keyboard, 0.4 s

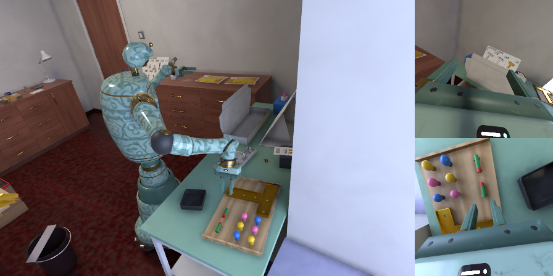R -11 770 801, -14 94 -31, -91 0 41, 30. L -168 486 1782, 99 7 -15, -14 -7 -99, 110. Base. Camera 882, -7 52 85, 99 13 0

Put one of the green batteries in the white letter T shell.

R> a13 f56 s30
